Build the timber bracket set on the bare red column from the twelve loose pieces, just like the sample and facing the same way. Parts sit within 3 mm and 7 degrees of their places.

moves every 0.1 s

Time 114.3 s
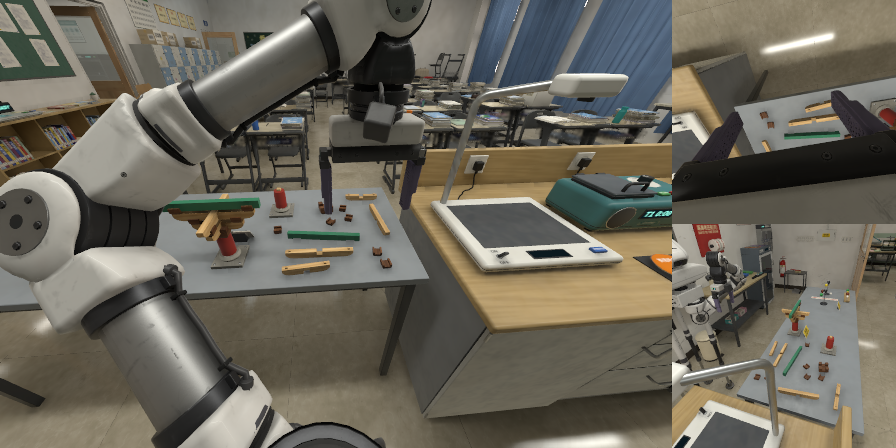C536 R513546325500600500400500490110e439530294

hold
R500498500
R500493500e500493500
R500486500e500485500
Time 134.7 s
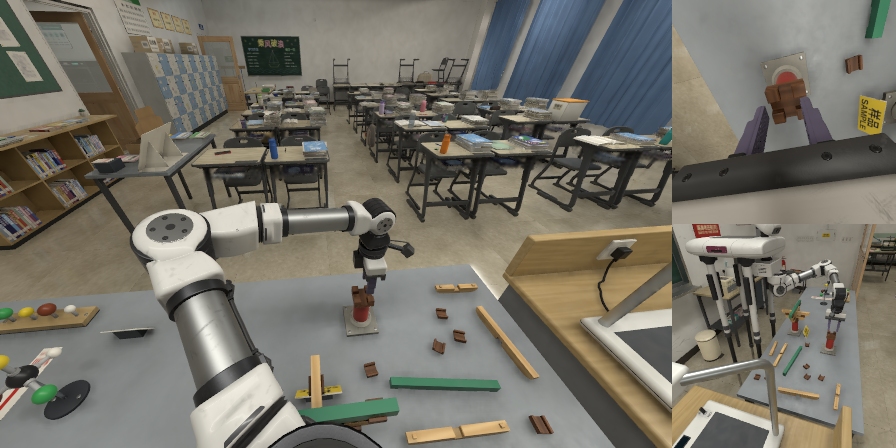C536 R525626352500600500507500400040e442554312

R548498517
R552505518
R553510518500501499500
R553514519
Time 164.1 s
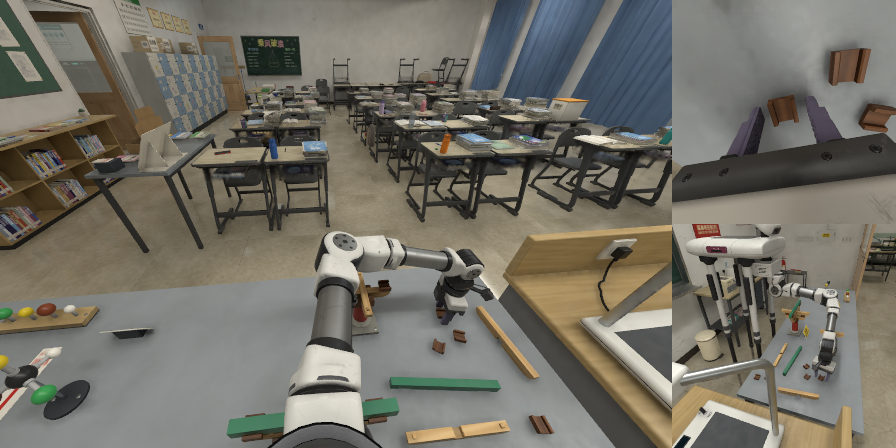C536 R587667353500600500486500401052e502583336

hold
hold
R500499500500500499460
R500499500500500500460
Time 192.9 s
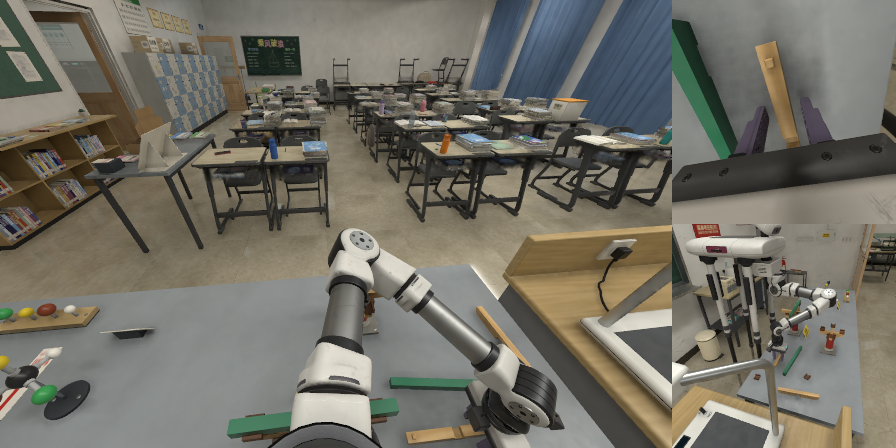C536 R577666282500600500507500400040e509581335

hold
hold
hold
hold
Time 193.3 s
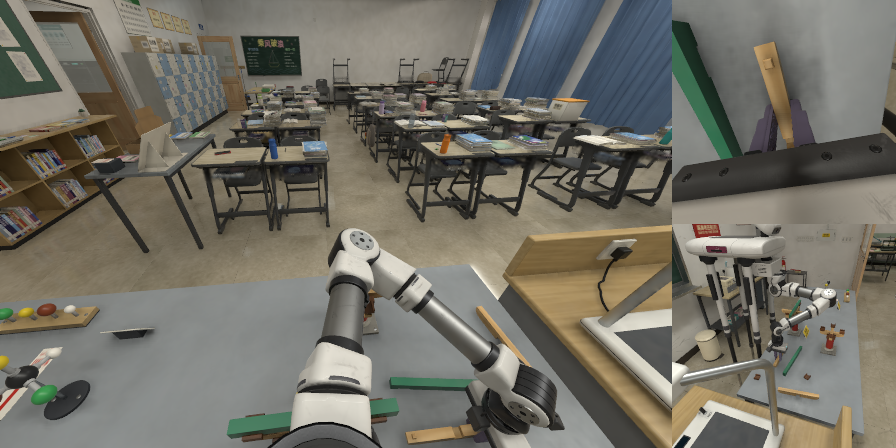C536 R577666282500600500506500400017e509581335

hold
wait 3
R499490502
R496478505
R490469513e476484502
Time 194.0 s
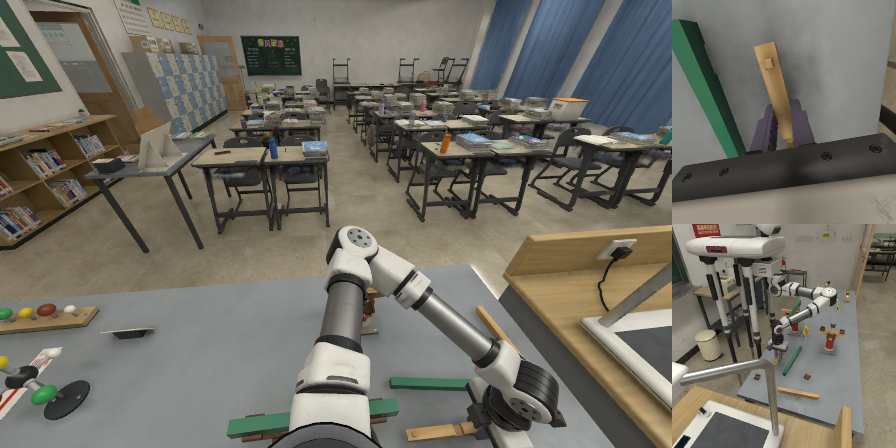C536 R576662282500600500506500400017e507578336

R484465523e465478501
R480461529e457475499
R479458531500499500500
R478459532
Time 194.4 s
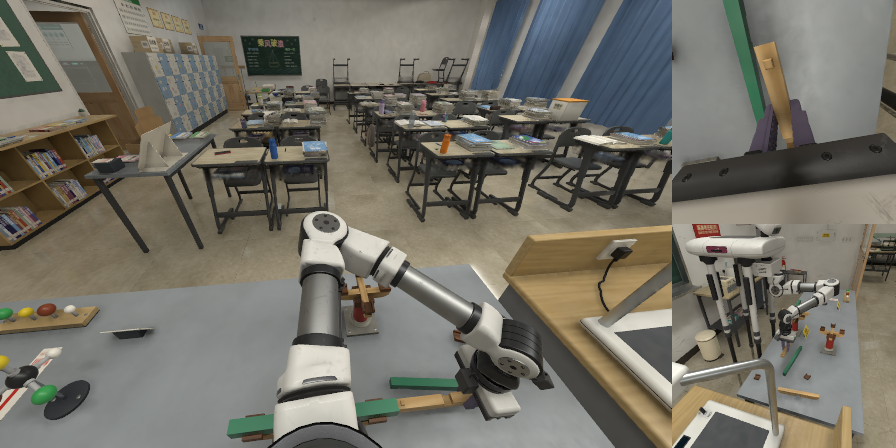C536 R569647293501600500507500400017e491569335

R477460534
R476462535
R474464536
R474466537
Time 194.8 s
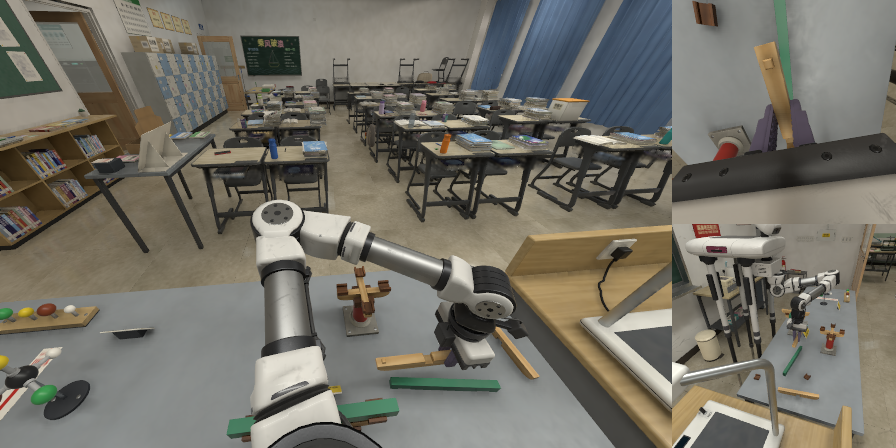C536 R561632306501600500507500400017e472560330

R474467538
R473469540
R472471541
R471474542
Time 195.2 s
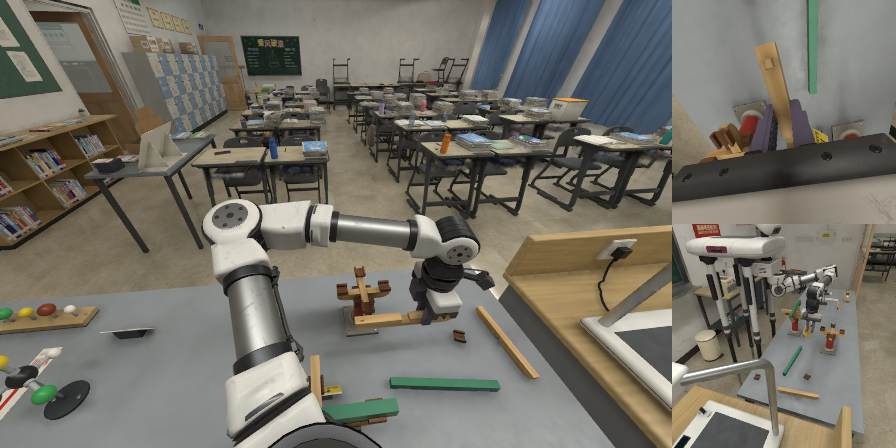C536 R549618324501600500507500400017e458556324

R470478542
R469485544500499501500
R471493543
R475505536
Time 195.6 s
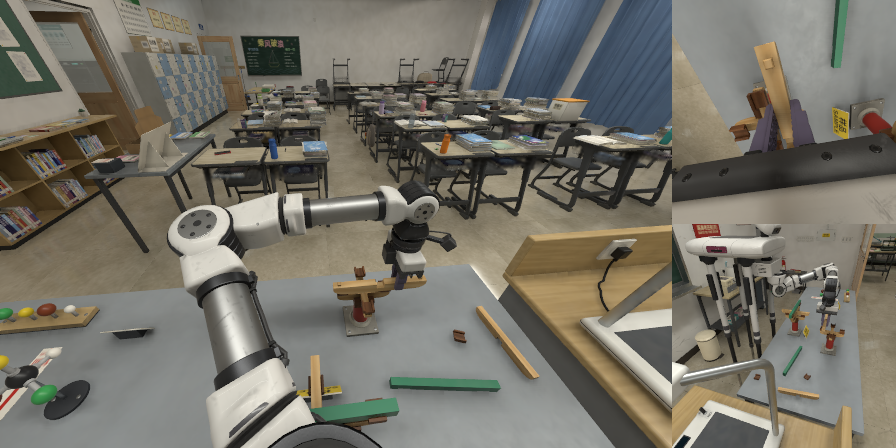C536 R537611342500600499508499400017e449556319

R481514527
R488517518
R493514510
R497508505
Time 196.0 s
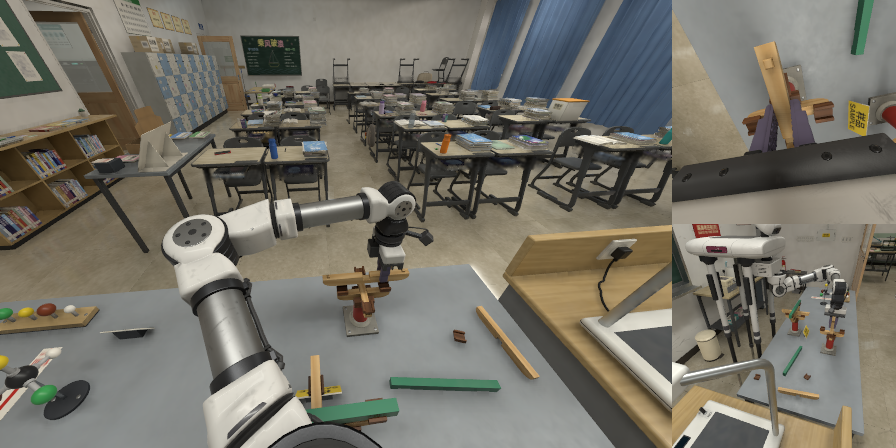C536 R531617350500600500508500400017e446560318

hold
hold
hold
R500508500
R500517500e499511502
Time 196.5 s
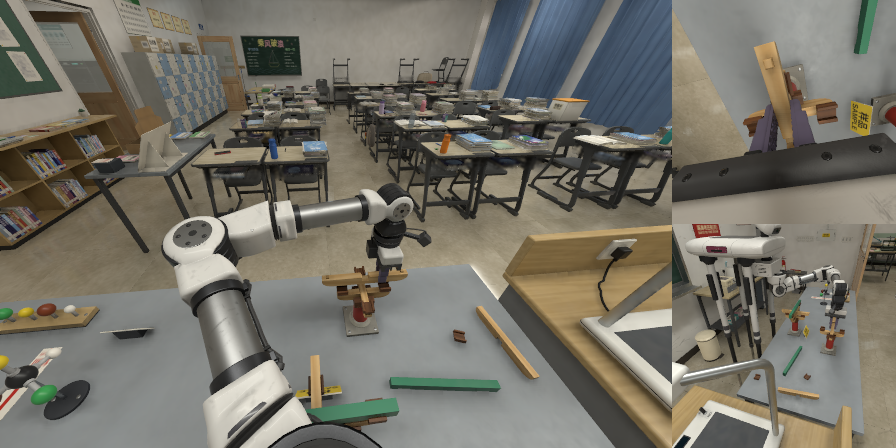C536 R531618351500600500508500400017e446561318

R500518500e498513502
R500512500
R500507501
R500506500
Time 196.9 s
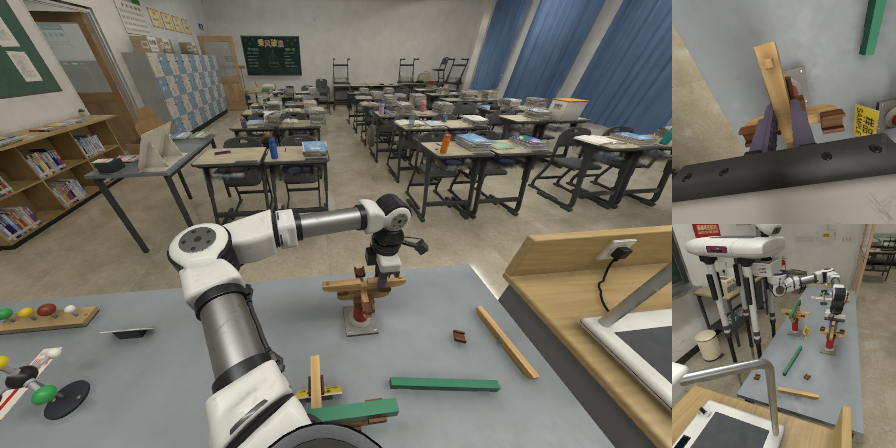C536 R531624351500600500508500400017e446565319

R500504500
hold
R500500500
hold
R500500500500500500515
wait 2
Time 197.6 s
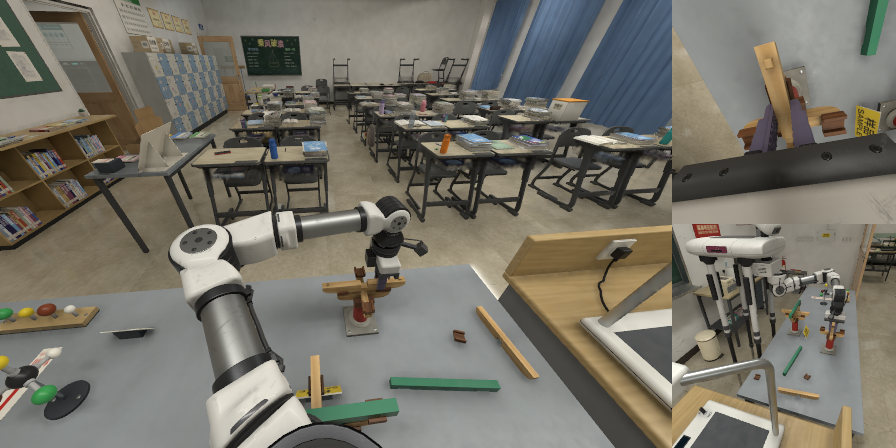C536 R531625351500600500508500400017e446565319

hold
hold
hold
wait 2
R500488500500501500500
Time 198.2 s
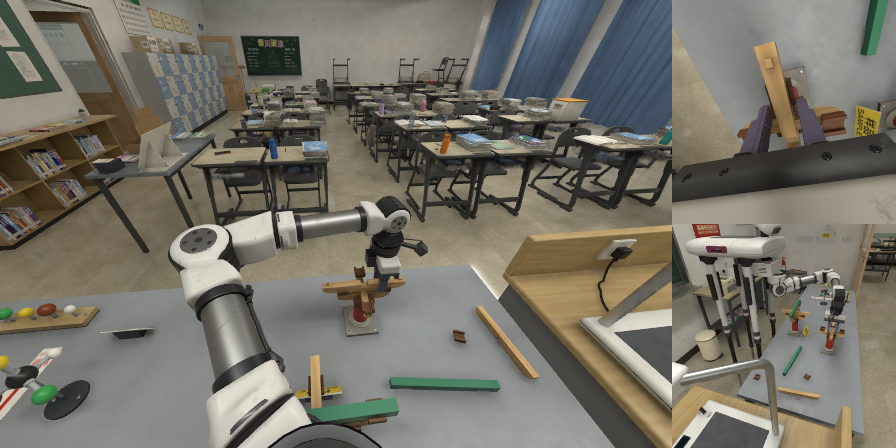C536 R531625351500600500508500400032e446565319

R501475500500503500508
R503466499500507500500
R508465497500512500500
R524474493500515500500
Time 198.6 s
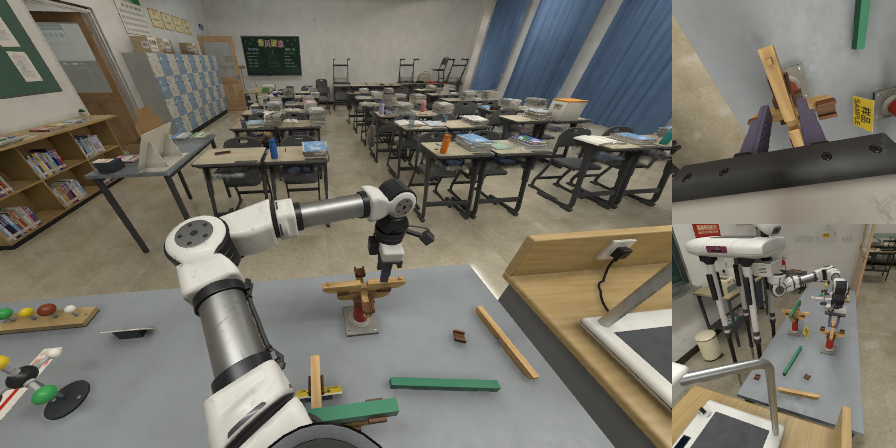C536 R532613350500600500498500400036e447560319

R539486489500517500500
R549498486500518500500
R552505485500519500500
R553510485500519500500
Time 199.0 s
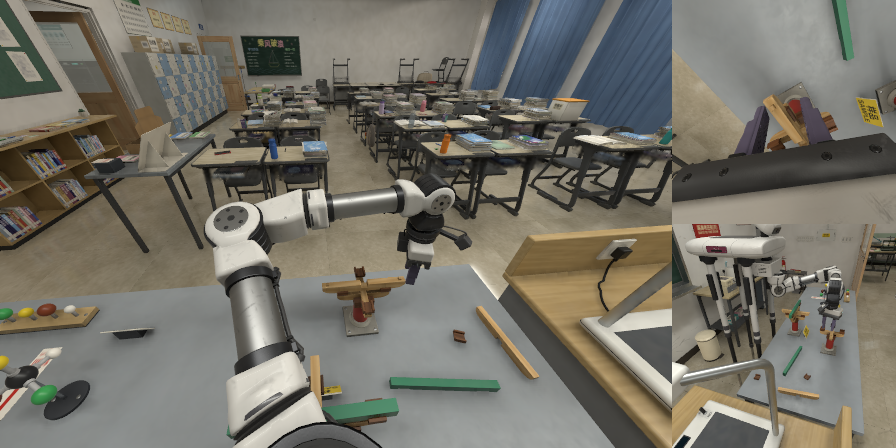C536 R548610346500600500477500403040e462558326

R553513485500519500500
R552517486500519500500
R550521486500520500500
R546527487500520499500
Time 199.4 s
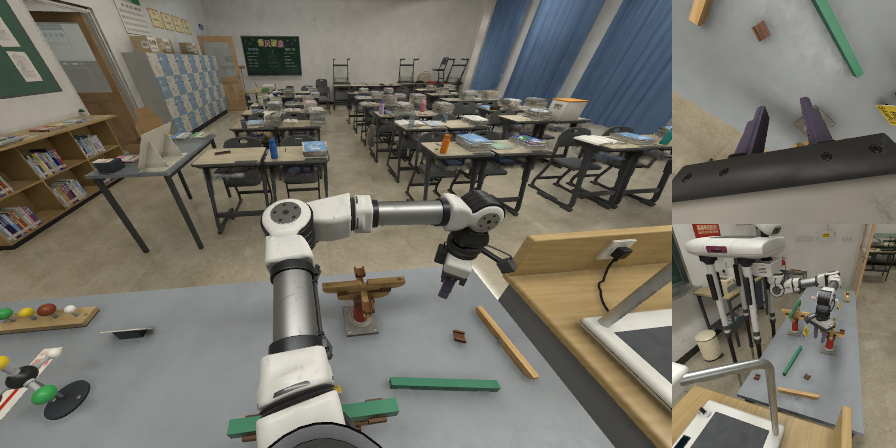C536 R572617339499600500448499415040e481562333

R543532488500519499500
R540536488500519499500
R539537488500519500500
R541536488500519500500
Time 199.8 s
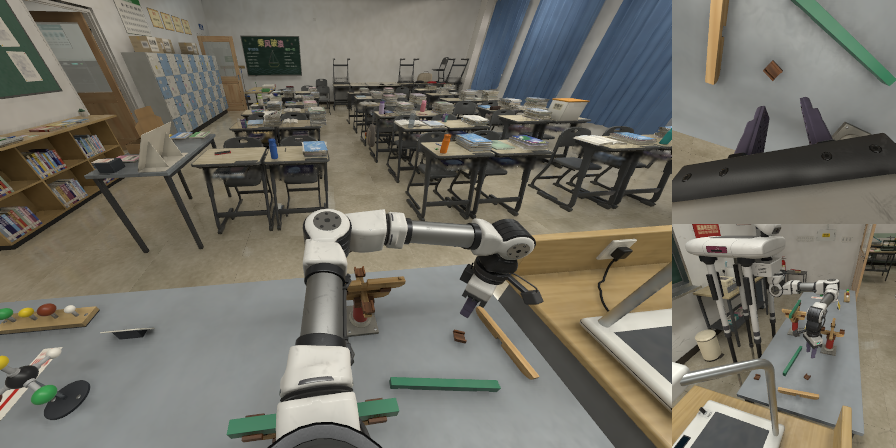C536 R589632333500600500426499432040e498570336

R544533488500519499500
R546528487500519499500
R547525487501519499500
R547524486501519499500
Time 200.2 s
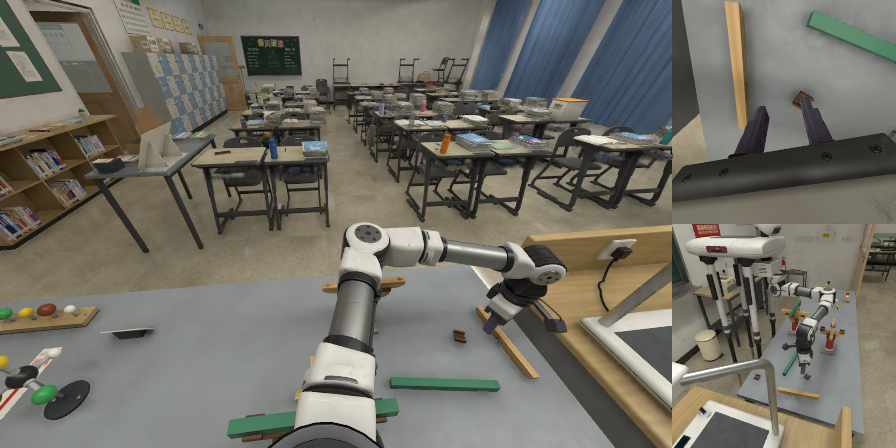C536 R607644328500600500411499455040e517577334

R546522487500518499500
R539520489500516500500
R531518492500513500500
R518516495500509499500
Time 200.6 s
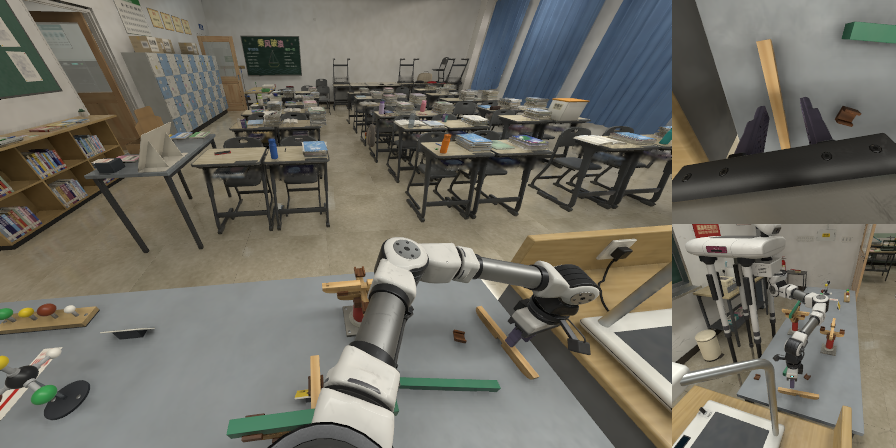C536 R623652323499600500403499477040e534582328

R507514498500505499500
R500508500
hold
R500500501
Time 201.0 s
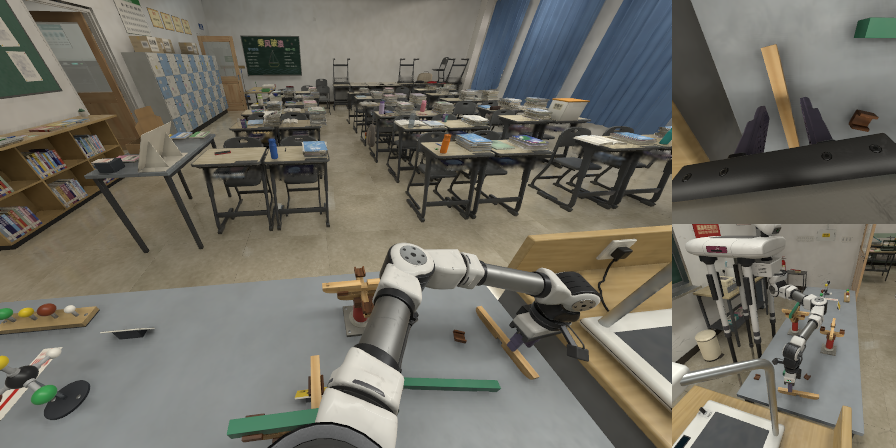C536 R625656323500600500402500481040e535584328

hold
R500502500
R501511501500501500500
R502520502
R502521502
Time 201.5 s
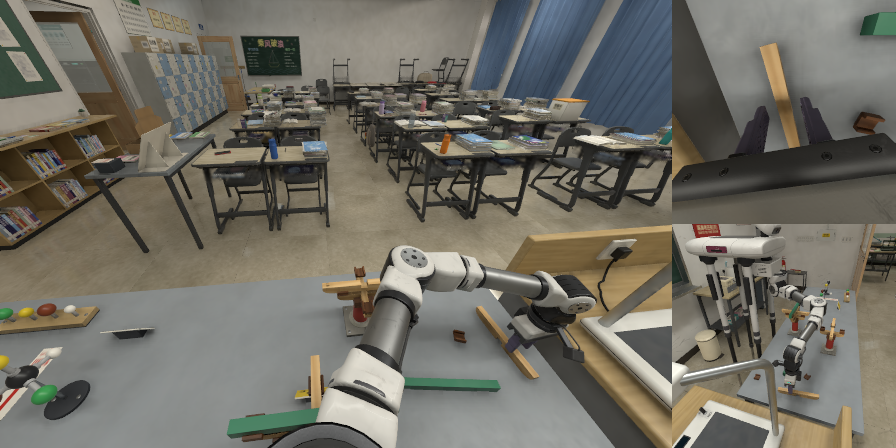C536 R625660323500600500402500482040e536586327

R501516501
R500512500
R500510500
hold
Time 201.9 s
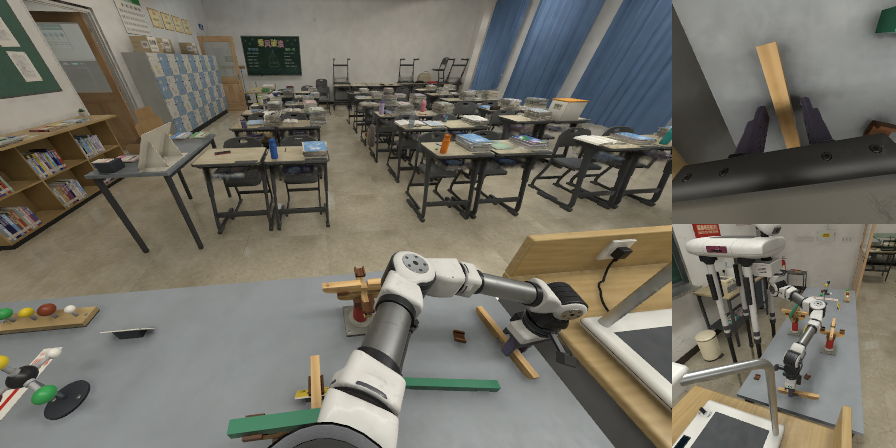C536 R626666323500600500402500482040e537589327

R500502500
hold
R500500500501500500460
hold
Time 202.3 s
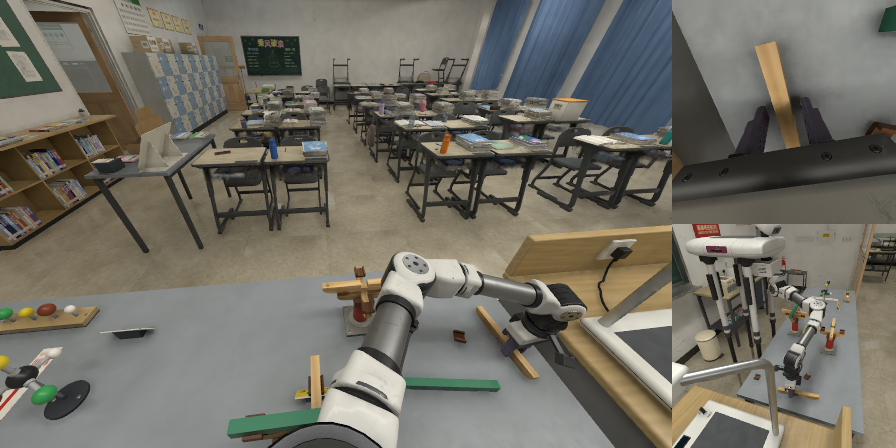C536 R626667323500600500402500482040e537589327

R500500499500500500500
hold
hold
hold
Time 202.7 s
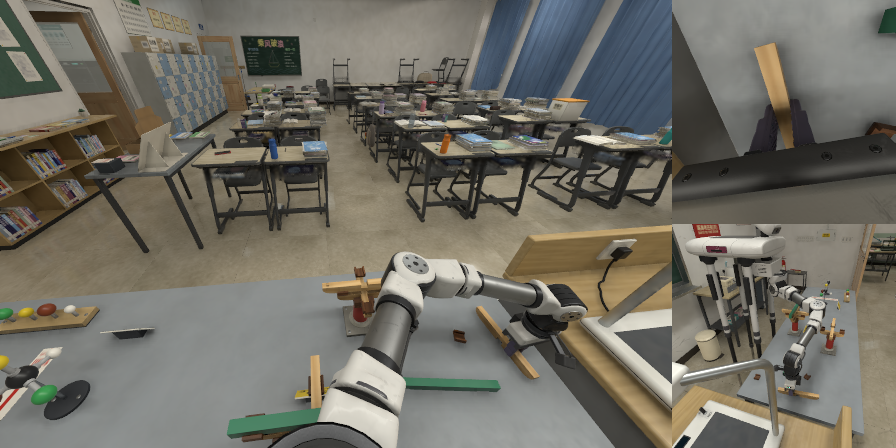C536 R626667323500600500402500482017e537589327

hold
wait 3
R497487501
R493474502
R483462504500501500500e480484510
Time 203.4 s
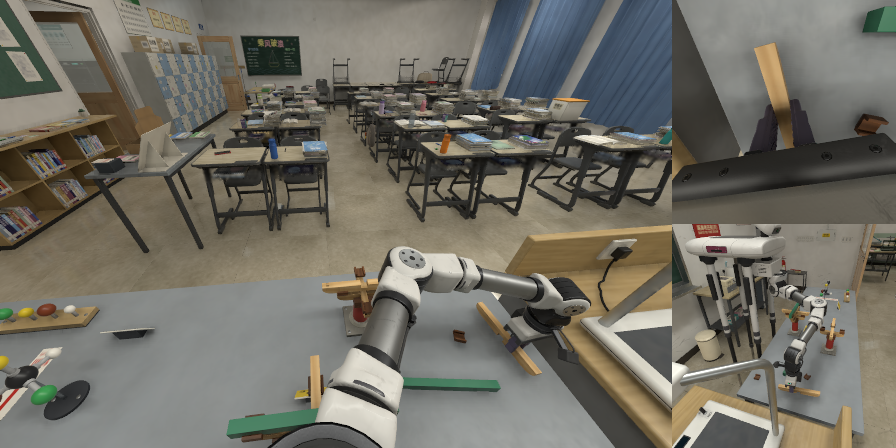C536 R624660324500600500402500482017e535587328

R472458504e470482513
R463457506500501500500e461478515
R458460507500501500500
R455463508
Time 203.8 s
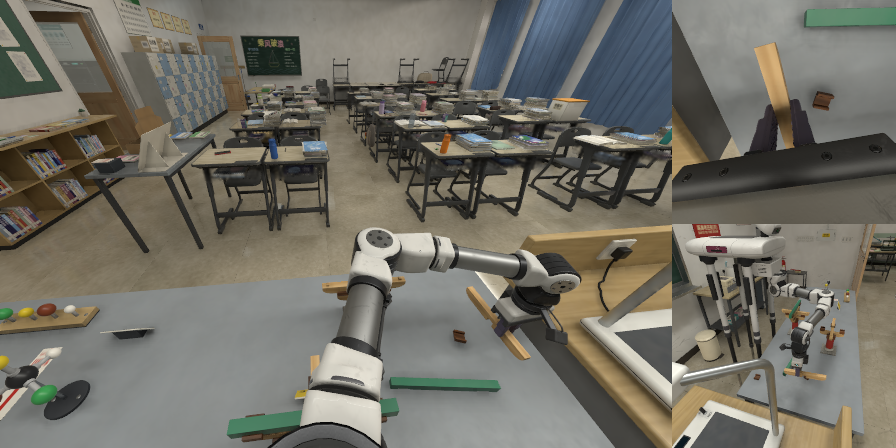C536 R611645326501600500401501484017e520578333

R454464507500502501500
R453466507
R452467507
R451468508499501500500
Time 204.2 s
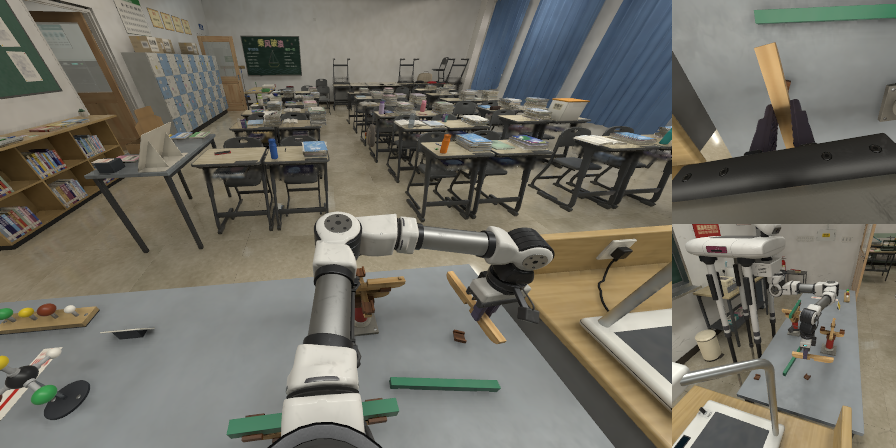C536 R589629329500600501401500485017e501570336

R450468508
R450469508500501501500
R450470508500502501500
R450472508
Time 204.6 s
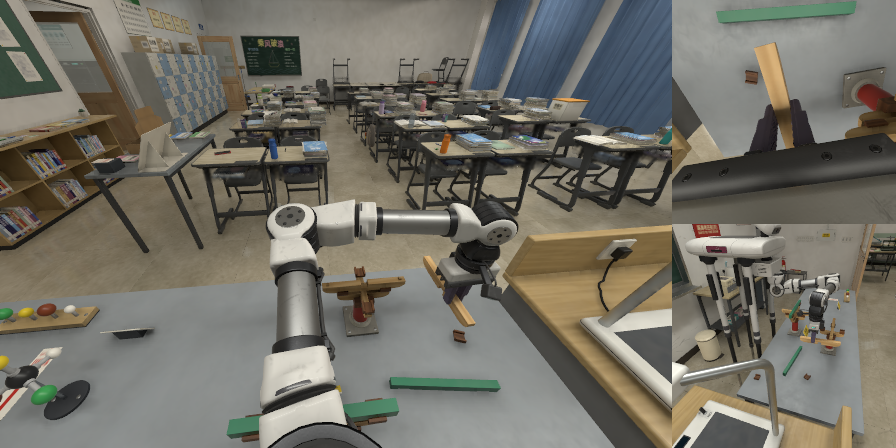C536 R569617333501600500401501488017e481564333

R448473508
R447474508500501500500
R447476509
R446479509500502501500
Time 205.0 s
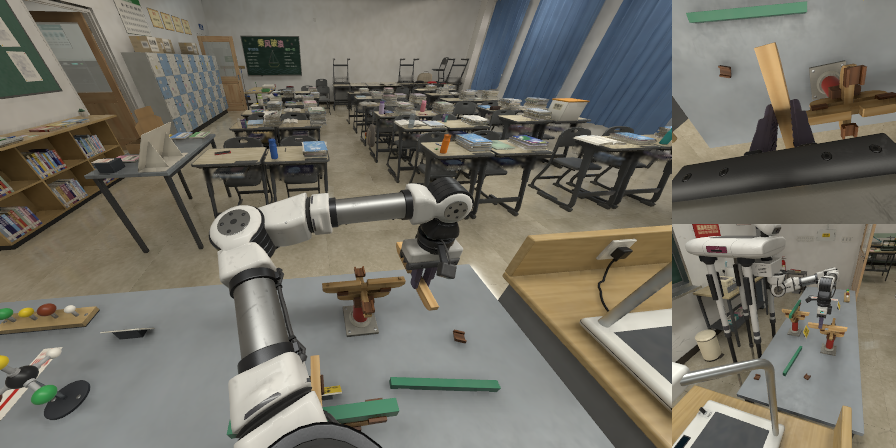C536 R548607337501600501401501489017e460561326

R446482509e455490472
R446491508e456488468
R449502508499501500500e461497470
R460516506
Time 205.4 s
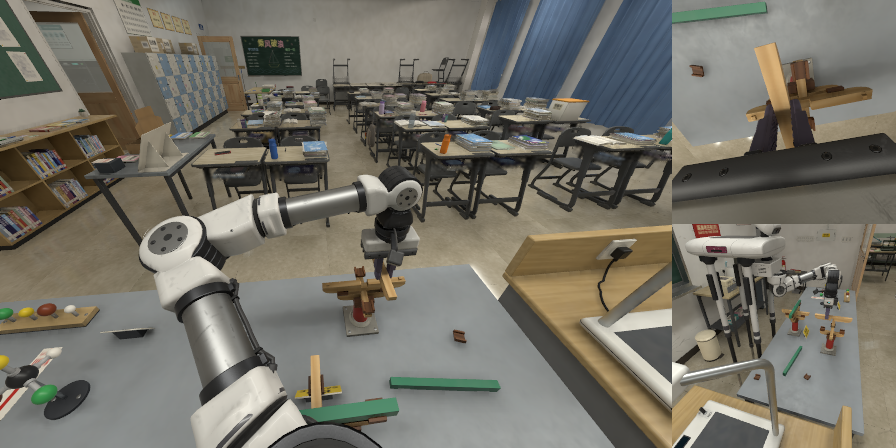C536 R529604340500600500400500491017e442558314

R474525505500501500500
R485524503
R492517501
R496508500
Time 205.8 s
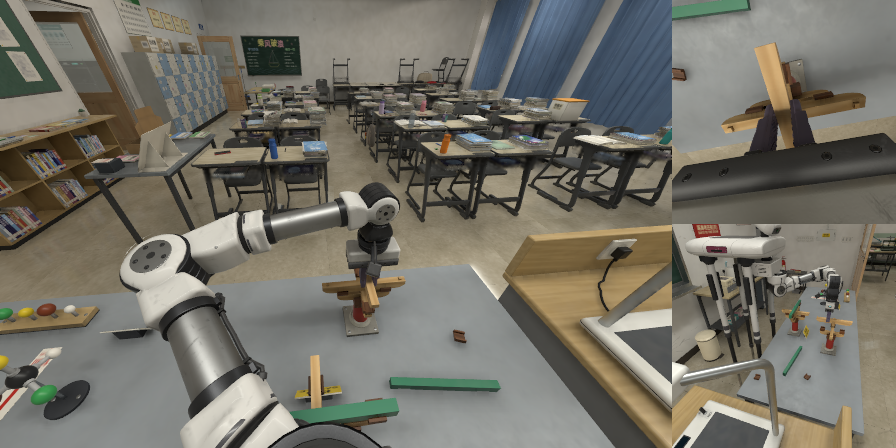C536 R521612341501600500400501492017e436564310

hold
hold
hold
R500509501
R501517501
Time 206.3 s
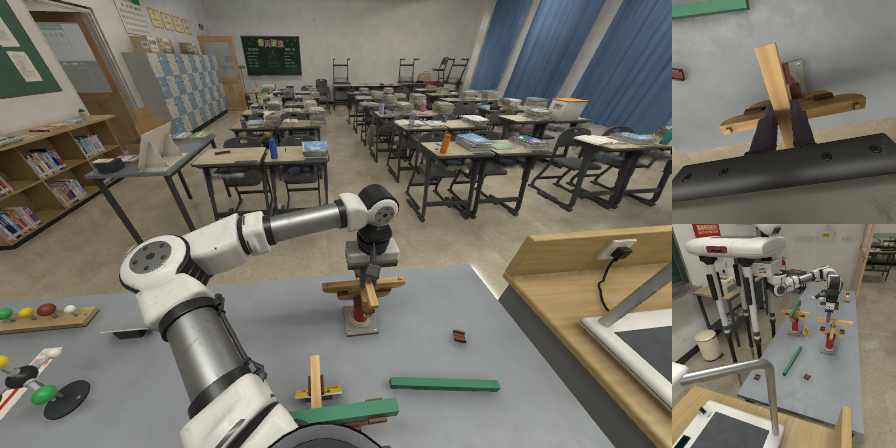C536 R521614341500600500400500492017e435564310

R501519500
R500514500
R500511500
R500510500
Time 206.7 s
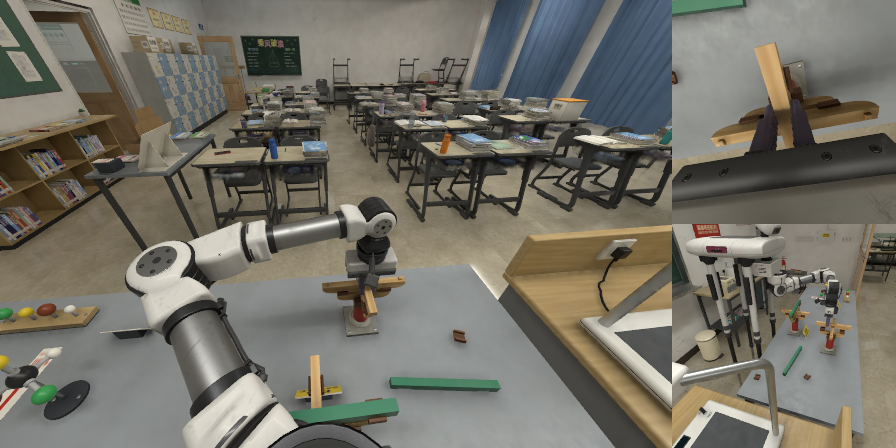C536 R521621341500600500400500492017e435568310

R500510500
R500508500
R500507500
R500506500
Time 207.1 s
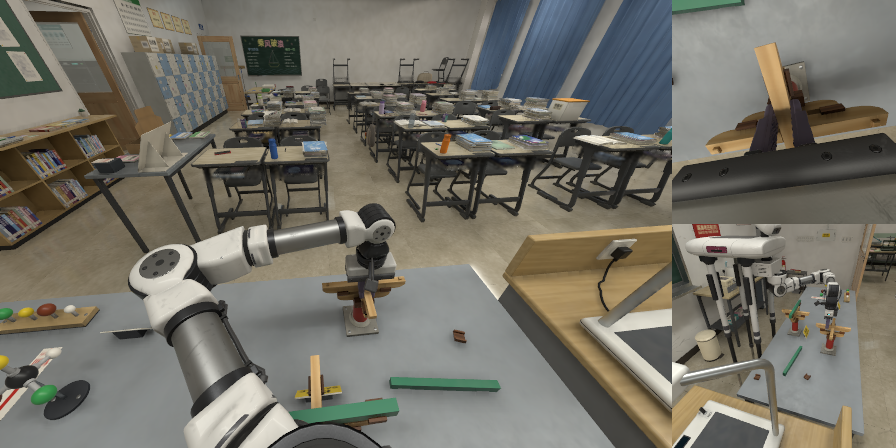C536 R521624341501600500400501492017e435569311

R500504500
hold
hold
R500501500500500500515
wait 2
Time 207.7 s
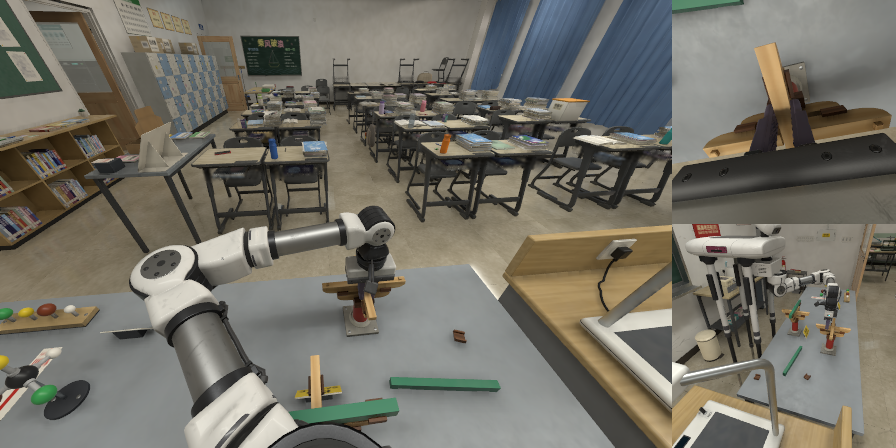C536 R521625341500600500400500492017e435570311

hold
R500500500
hold
hold
hold
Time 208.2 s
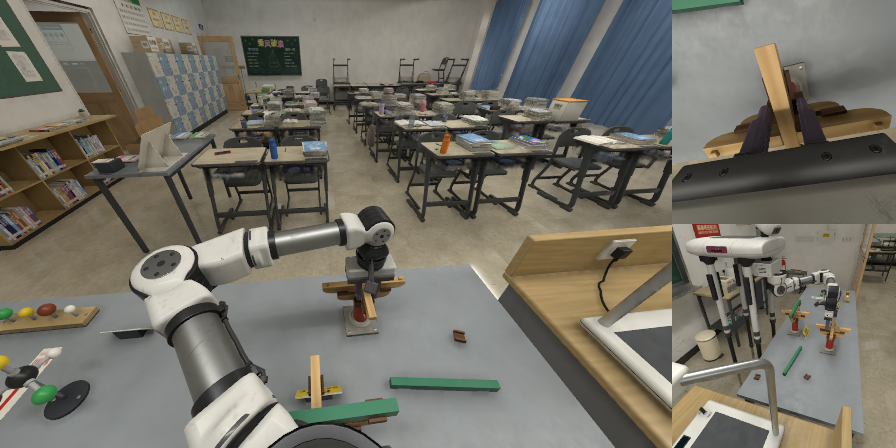C536 R521626341500600500400500492032e435570311

R500487500500499500500
R501474500500497500520
R503465499500493500500
R509466499500489500500
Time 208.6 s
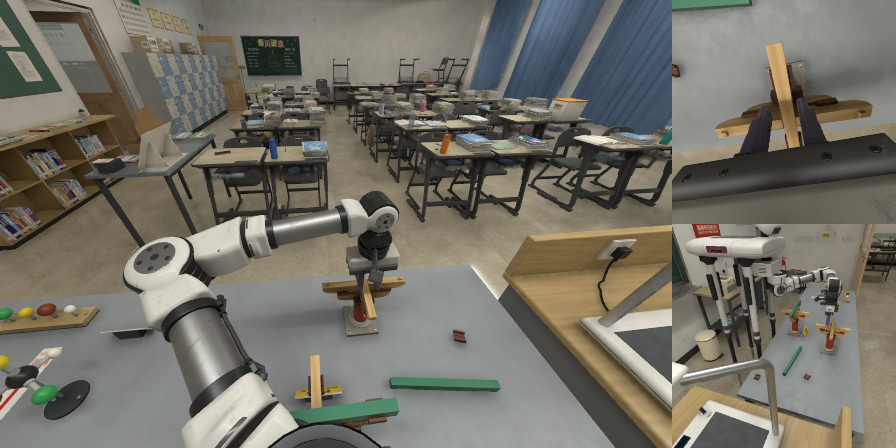C536 R522615341501600500401501485032e436565310

R525475498499485500500
R541488497499483500500
R553501496500481500500
R555509496500480500500
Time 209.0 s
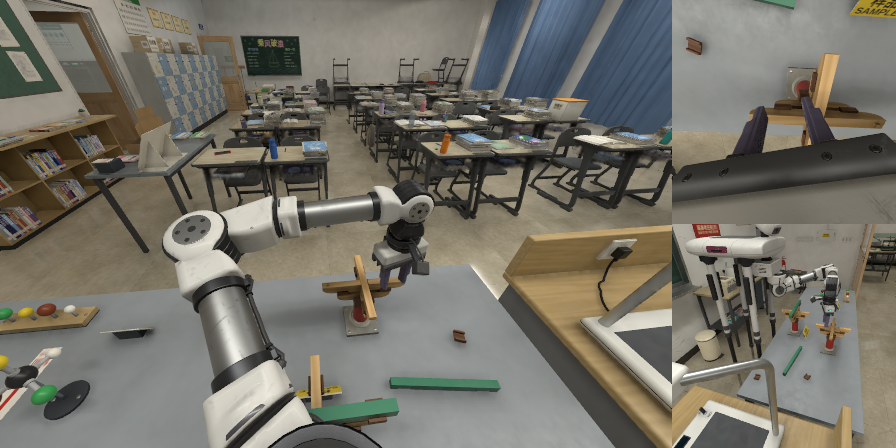C536 R539611339500600500408500461050e448558318

R555516495500480500500
R552522496500481500500
R545533497500481499500
R537542497500480499500
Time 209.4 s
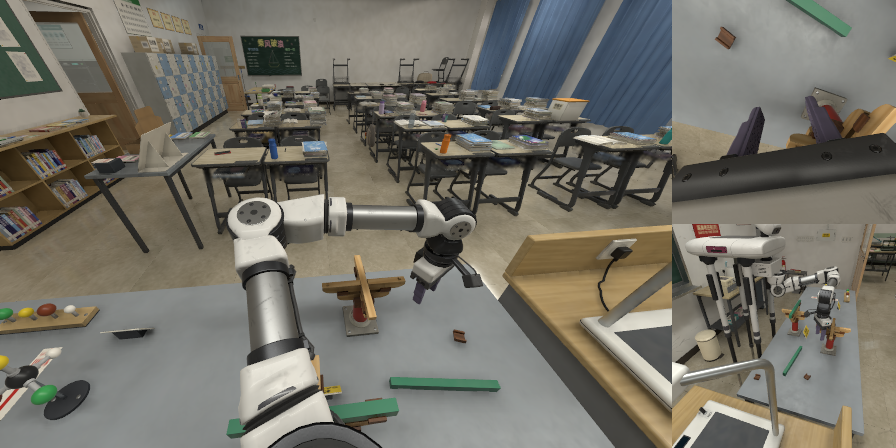C536 R558622338500600500422500437052e466558328

R531548497500480500500
R530548498501480500500
R534545498501480499500
R540539497500480499500
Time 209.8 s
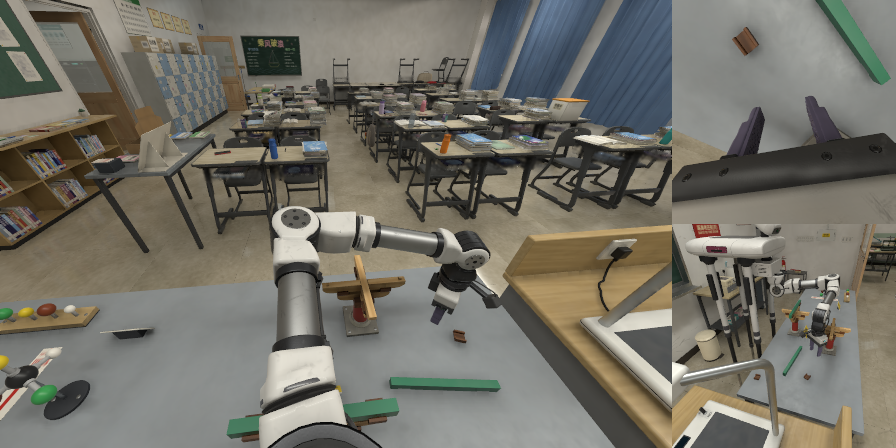C536 R572641336500600500444500417052e481566333

R545534496500481500500
R546529496500482500500
R541525497501484499500
R532522497500486499500
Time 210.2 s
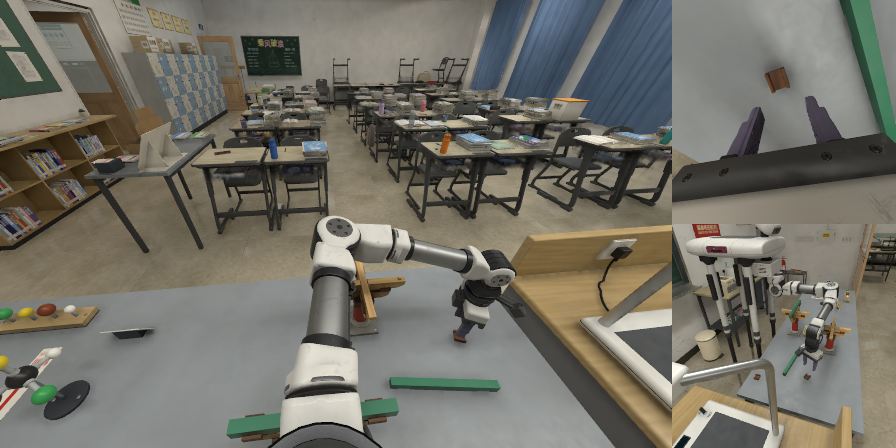C536 R590652335500600500466500406052e499573336

R518520498500490500500
R507516500500494500500
R501509501
R500503500
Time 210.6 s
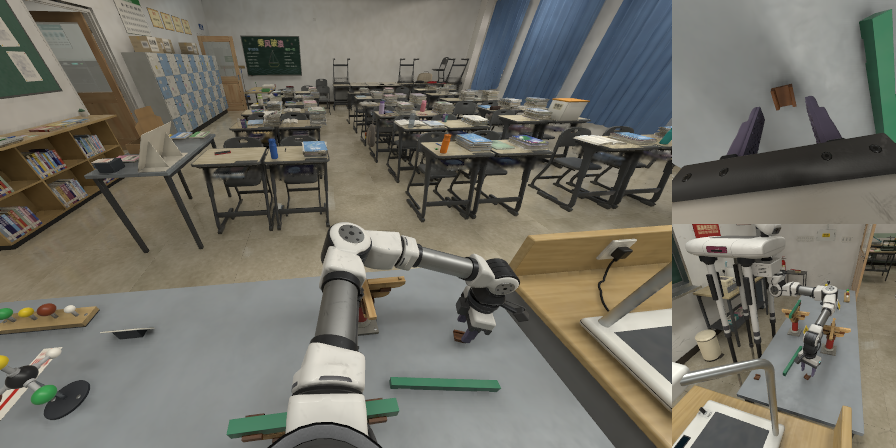C536 R593658334500600500473500404052e505577336

hold
hold
R500510500
R500520500
R500523500
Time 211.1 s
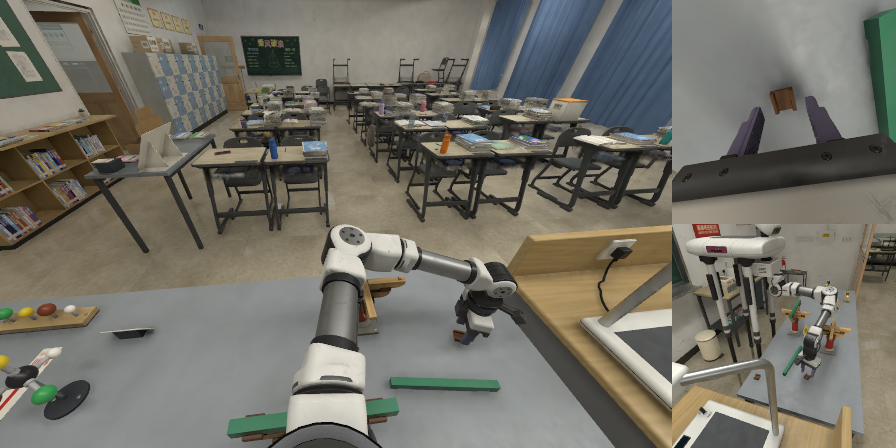C536 R593660334500600500473500404052e505579336

R500517500
R500513500
R500510500
R500506500
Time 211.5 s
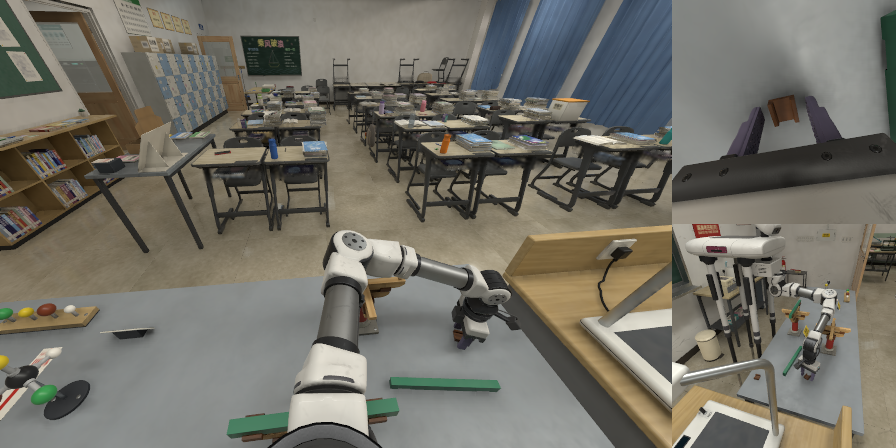C536 R593668334500600500473500404052e506582336

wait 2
R500500500500500500460
R500500500500500500460
R500500500500500500460
hold
